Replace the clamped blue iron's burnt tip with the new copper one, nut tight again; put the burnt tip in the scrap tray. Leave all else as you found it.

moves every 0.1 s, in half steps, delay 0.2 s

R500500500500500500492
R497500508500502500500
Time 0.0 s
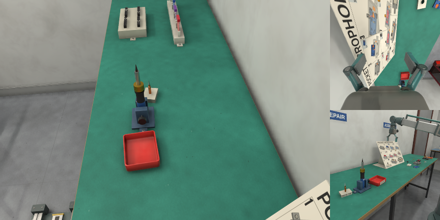C544 R536587253500600500400500493096e513536247

R492500521500506500500
R481500547500516500500
R469500574500526500500
R459498601500534500500
R450498616500540500500
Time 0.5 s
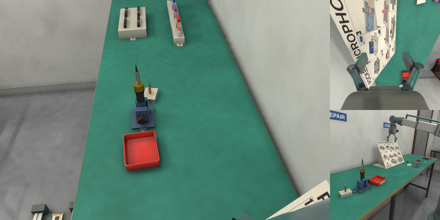C544 R535587257500600500400500498088e511536250

R447498623500542500500
R448500625500542500500
R448500627500542500500
R448500627502542499500
R447498628503544501500
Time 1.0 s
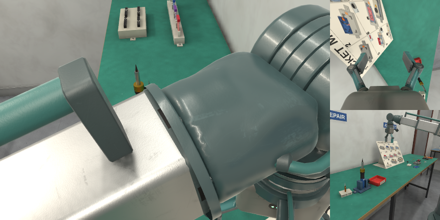C544 R524587283500600499404500528088e503535271

R446498626503544501500
R448498625501542502500
R448500625500542500500
R448500625500542500500
R448500627502542499500
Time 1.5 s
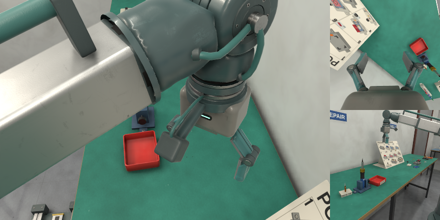C544 R513587311500600500418500557088e493535295

R448500627502542499500
R448500625501540502500
R448502625501540502500
R447502623501540502500
R449502623502540499500
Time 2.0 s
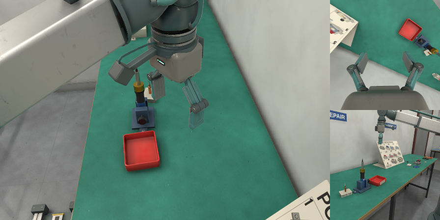C544 R502587338500600499439500580088e484535320

R450502620502540499500
R451504617500540500500
R453506617500540500500
R454506614500540500500
R453508612503538501500
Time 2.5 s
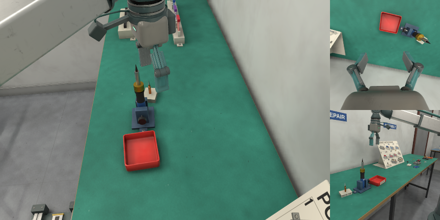C544 R491588364500600499466501594088e475535344

R455512607503538501500
R456516604503538501500
R462522593500538500500
R467532580500536500500
R477546553500532500500
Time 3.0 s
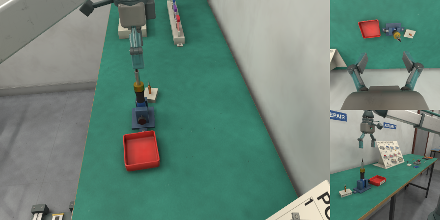C544 R481590388500600500495500600088e468537366

R487562530500530500500
R495576509500528500500
R500584500500528500500
R500576500502524499500
R500560500502518499500
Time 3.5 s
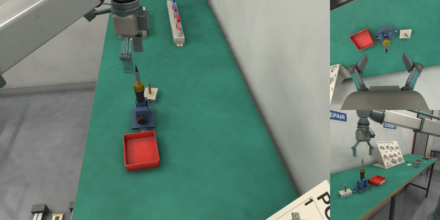C544 R477602397500600499519501598088e464546377

R500538500500512500500
R500522500500508500500
hold
R500504500
hold
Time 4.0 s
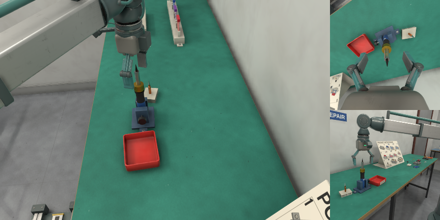C544 R477613397500600500530500595088e464557376

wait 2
R501506502500500500460
R502514504500500500460
R502526506500500500460
R502534506500500500460
R502534504500500500460
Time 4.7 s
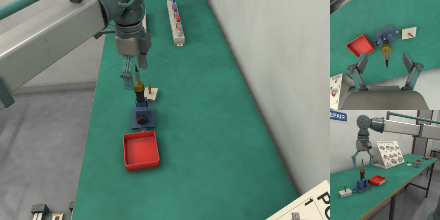C544 R478614398500600500530500595086e464558377

R501528502500500500472
hold
R500506500
hold
R500500500500500500484
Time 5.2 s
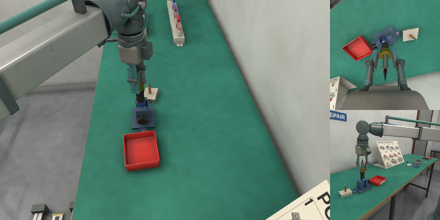C544 R478620398500600500530500595035e464564377

hold
hold
hold
hold
hold
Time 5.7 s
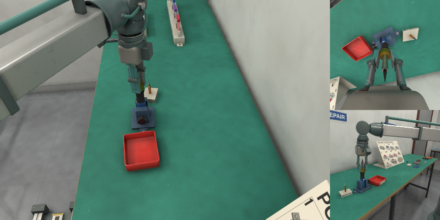C544 R478620398500600500530500595027e464564377

R500500500500476500500
R500500500500436500500
R500500500500398500500
R500500500500380500500
R500500500500374500500
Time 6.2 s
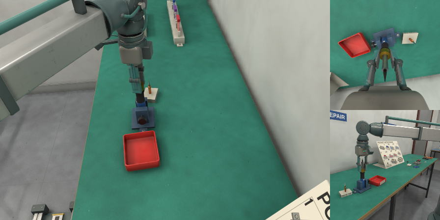C544 R478620398500600500509500600027e464564377

R500500500500372500500
R500500500500372500500
R500500500500370500500
R500500500500370500500
R500500500500370500500
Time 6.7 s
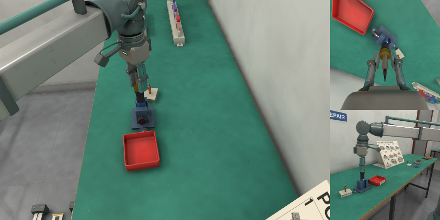C544 R478620398500600500425500566027e464564377

R500500500500372500500
R500500500500372500500
R500500500500372500500
R500500500500372500500
R500500500500370500500
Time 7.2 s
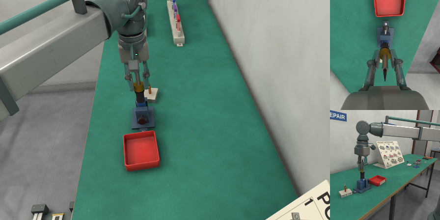C544 R478620398500600500403500476027e464564377

R500500500500370500500
R500500500500370500500
R500500500500372500500
R500500500500372500500
R500500500500372500500
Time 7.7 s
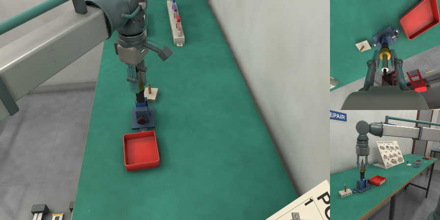C544 R478620398500600500465500407027e465564377

R500500500500372500500
R500500500500370500500
R500500500500394500510
R500500500500434500508
hold
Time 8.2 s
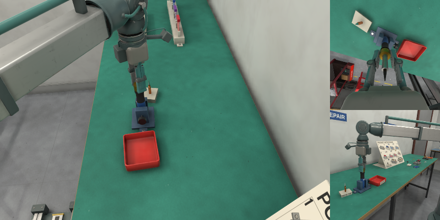C544 R478620398500600500556500417027e465564377

hold
R500500500500524500500
R500500500500570500500
R500500500500610500500
R500500500500632500500
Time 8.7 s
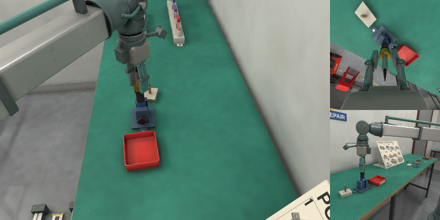C544 R478620398500600500565500424035e465564377

R500500500500638500500
R500500500500640500500
R500500500500640500500
R500500500500640500500
R500500500500640500500
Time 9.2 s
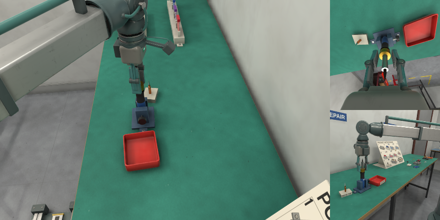C544 R478620398500600500474500403035e465564377

R500500500500640500500
R500500500500640500500
R500500500500640500500
R500500500500638500500
R500500500500638500500
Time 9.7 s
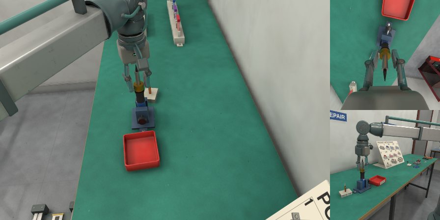C544 R478620398500600500403500474035e464564377

R500500500500640500500
R500500500500640500500
R500500500500640500500
R500500500500640500500
R500500500501640502500
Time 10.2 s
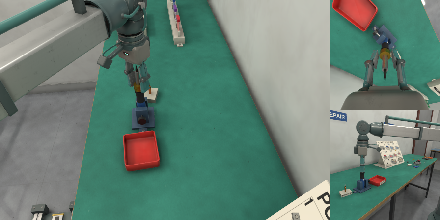C544 R478620398500600500429500570035e464564377

R500500500501640502500
R500500500500640500500
R500500500500640500500
R500500500500640500500
R500500500500640500500
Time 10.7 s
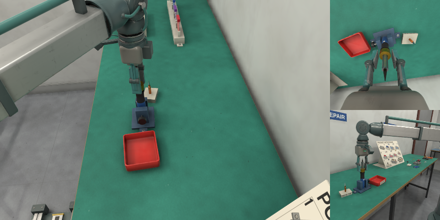C544 R478620398500600500525500597035e464564377

R500500500500640500500
R500500500500640500500
R500500500500638500500
R500500500500638500500
R500500500500614500500
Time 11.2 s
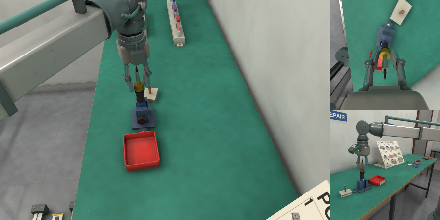C544 R478620398500600500596500527035e464564377

R500500500500572500500
hold
hold
R500500500500500500484
hold
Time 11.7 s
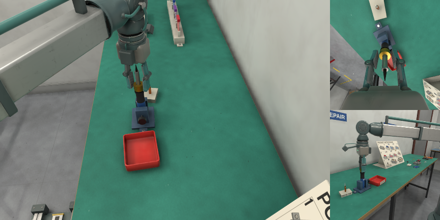C544 R478620398500600500594500465035e464564377

hold
hold
hold
hold
hold
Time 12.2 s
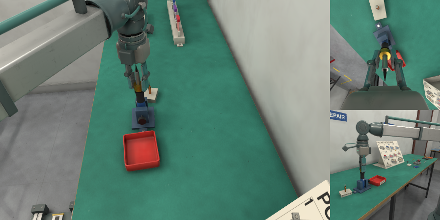C544 R478620398500600500594500466027e464564377

hold
R500500500500454500500
R500500500500408500500
R500500500500374500500
R500500500500364500500
R500500500500360500500
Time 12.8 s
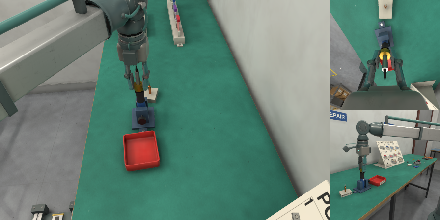C544 R478620398500600500600500497027e464564377

R500500500500360500500
R500500500500360500500
R500500500500360500500
R500500500500360500500
R500500500500360500500
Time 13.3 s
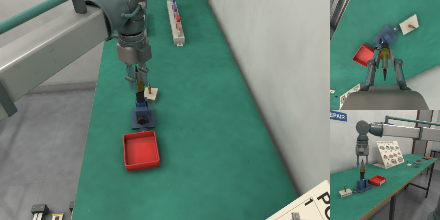C544 R478620398500600500553500585027e464564377

R500500500500360500500
R500500500500360500500
R500500500500360500500
R500500500500360500500
R500500500500360500500
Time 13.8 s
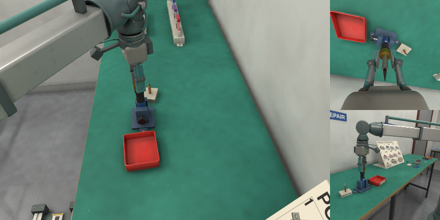C544 R478620398500600500454500589027e464564377

R500500500500360500500
R500500500500360500500
R500500500500360500500
R500500500500360500500
R500500500500360500500
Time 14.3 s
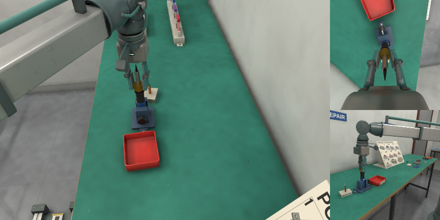C544 R478620398500600500400500504027e464564377

R500500500500360500500
R500500500500360500500
R500500500500360500500
R500500500500360500500
R500500500500360500500
